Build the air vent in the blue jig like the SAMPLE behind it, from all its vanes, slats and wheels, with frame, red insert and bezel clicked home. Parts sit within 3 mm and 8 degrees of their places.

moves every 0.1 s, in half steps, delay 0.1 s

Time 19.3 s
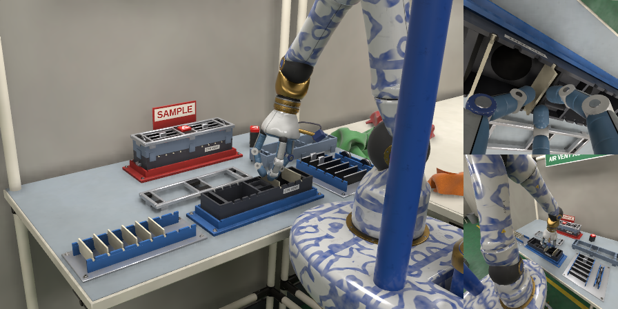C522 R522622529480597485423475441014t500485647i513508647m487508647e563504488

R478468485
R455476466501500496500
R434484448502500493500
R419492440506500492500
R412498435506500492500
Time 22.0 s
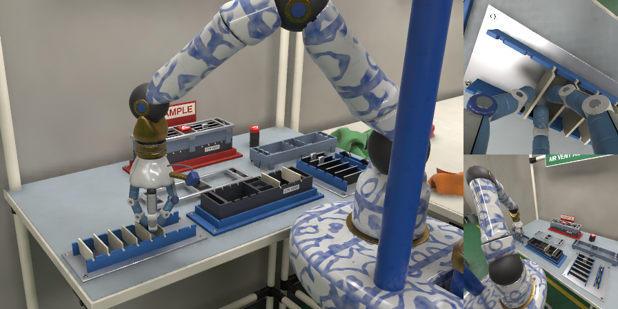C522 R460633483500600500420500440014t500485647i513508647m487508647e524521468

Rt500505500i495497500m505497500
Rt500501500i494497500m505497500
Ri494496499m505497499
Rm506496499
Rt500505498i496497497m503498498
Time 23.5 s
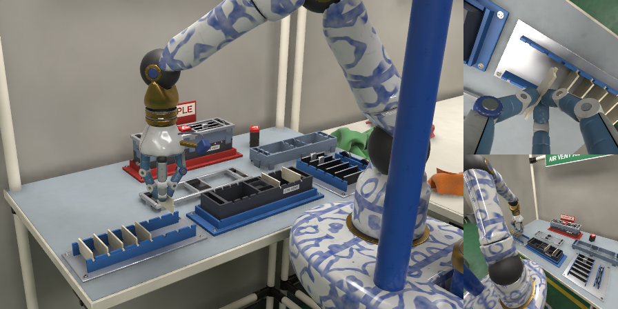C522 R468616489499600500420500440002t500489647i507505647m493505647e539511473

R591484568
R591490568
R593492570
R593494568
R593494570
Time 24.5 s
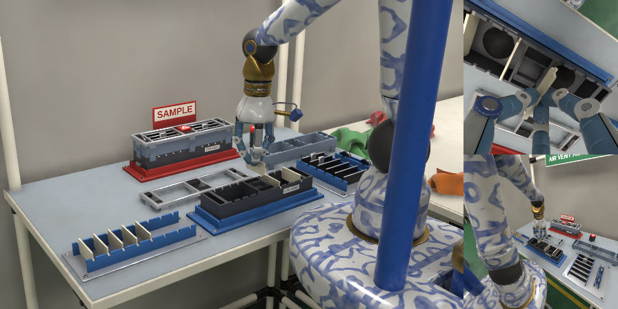C522 R516612525499600499420499440002t500489647i507505647m493505647e570502483

R571518555
R549526539
R526534520
R510530508
hold
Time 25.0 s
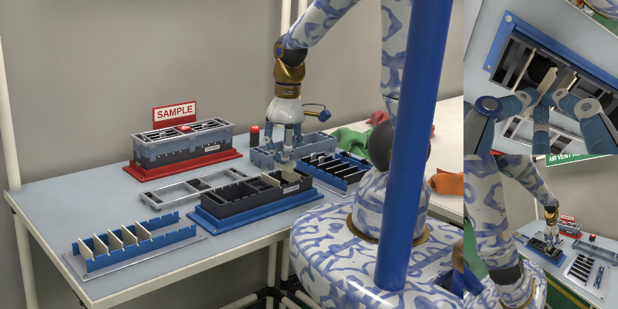C522 R530618535500600499420499440002t500489647i507505647m493505647e568503485

R500504502
hold
hold
R500512500
R500524502502500501500e476502502
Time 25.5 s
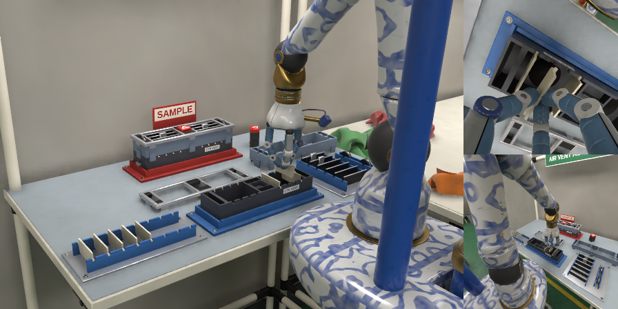C522 R530620535500600500420500440002t500489647i507505647m493505647e566503486

R500526502e473502500
R500520500
R500516500
R500514500
R500508500
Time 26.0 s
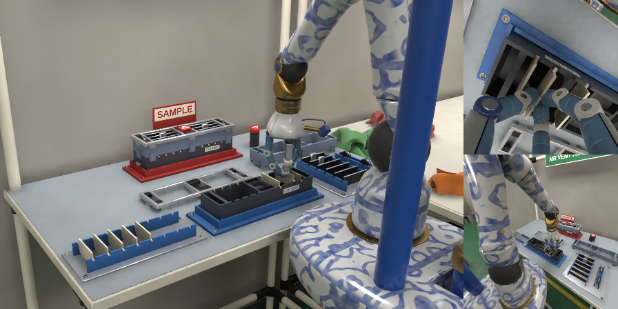C522 R530625536499600501420500440002t500489647i507505647m493505647e560504486

hold
hold
Rt500503499i498498499
Rt500501500i499499500m501499500
Rt500499500i501500500m499500500
Rt500499500i501501500m499501500
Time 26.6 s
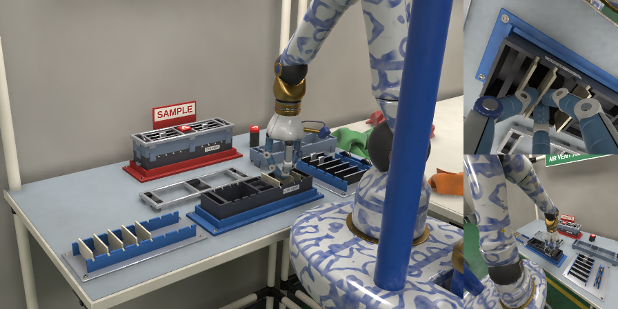C522 R530626536499600501420500440004t500488648i507505647m492505647e560504487

Rt500498500i502501500m498501500
Rt500497500i503501500m497501500
Rt500496500i505503500m495502500
Rt500498499i505502499
hold
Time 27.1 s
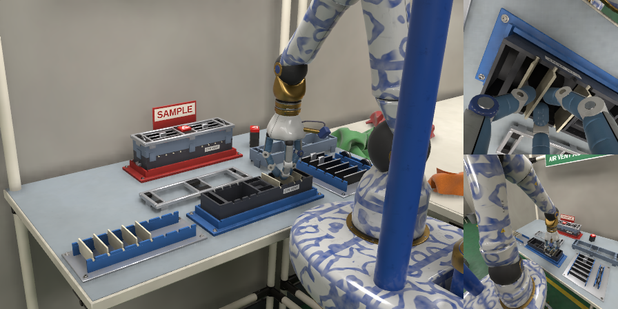C522 R530626536499600501420500440013t500484647i511507647m488507647e560504487

Rt500501499
R500496500
R500482500
R498466499
R487462489
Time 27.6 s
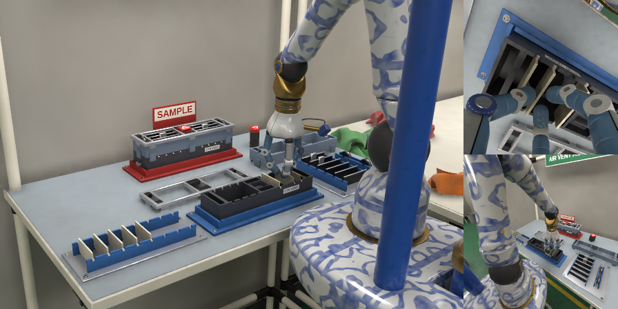C522 R530622536499600501420500440014t500485647i513508646m487508647e564503486

R472468478
R447476460
R424484444
R412490435
R407496432
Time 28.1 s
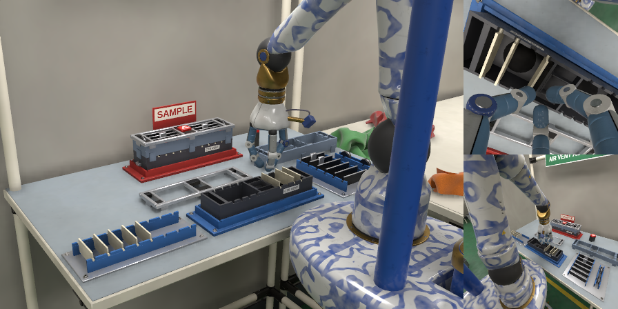C522 R515616524500600502420501440014t500485647i513508646m487508647e565503483

R409498432
R409500430
R407502430
R407504430e438518472
R407504430496500501500e435520469
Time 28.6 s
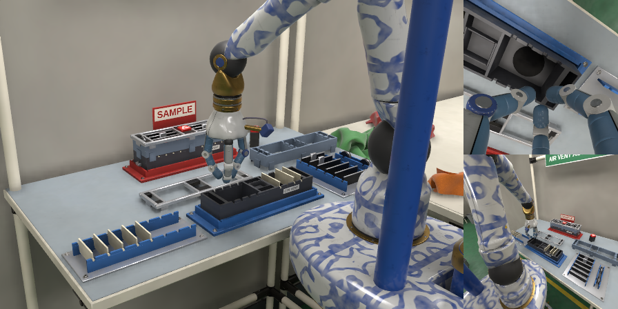C522 R488617504500600501420501440014t500485646i513508646m487508647e551506478

R407506432e437524470
R408508434e438528472
R407510432e439532470
R407512432
R409516434
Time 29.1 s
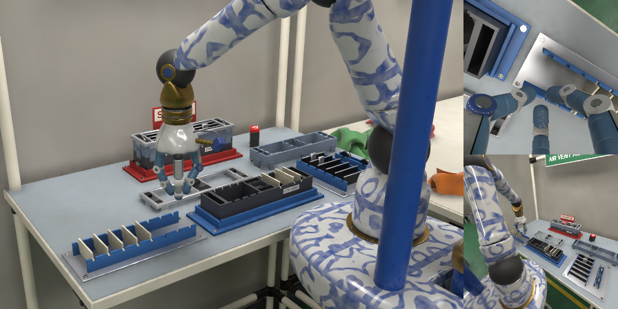C522 R467619488501600500420501440014t500485646i513508646m487508647e534514470

R423524445
R440530455
R465540476
R483544490
R496542499
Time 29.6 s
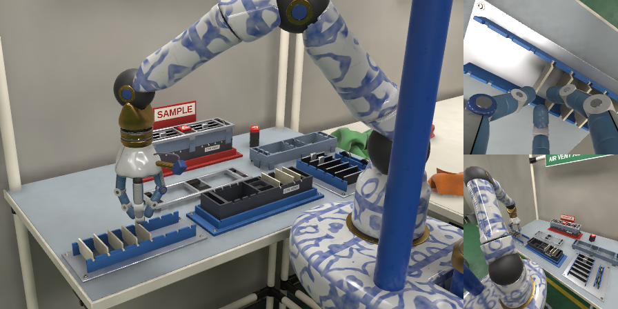C522 R454629478500600500420500440014t500485646i513508646m487508647e523522465

R500534500
R502520501
hold
hold
hold
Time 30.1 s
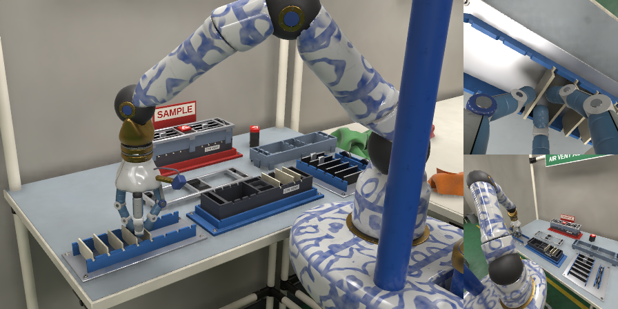C522 R454632478500600500420500440014t500485646i513508646m487508647e521524466

Rt500505500i496498500m505497499
hold
Rt500505500i496498500m505497500
Ri496497500m504497500
Rt500500499i496497500m505497500
Rt500500499i496497500m505496499
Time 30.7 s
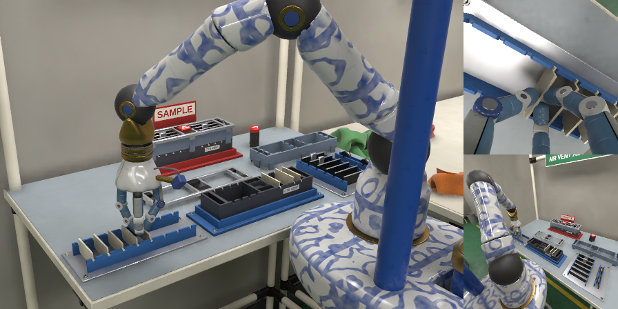C522 R454632478500600500420500440005t500489647i509506647m491505647e521524466

Ri495497500
Rt500504499i497498498m503498498
R500488500
R500466500m504498497e511490495
R502448501e519484495
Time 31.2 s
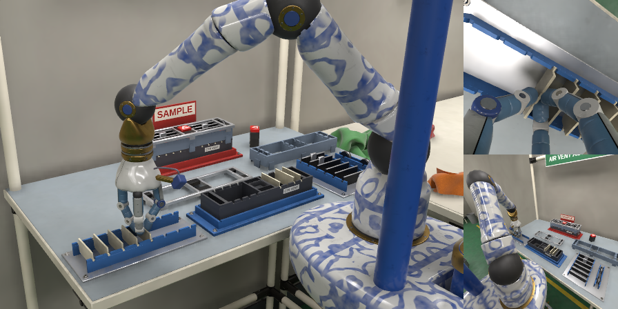C522 R454631478500600500420500440003t500488647i507505647m493504647e522523465

R505442503m503497498
R517448512
R538456528
R560464545500500498500
R579472561
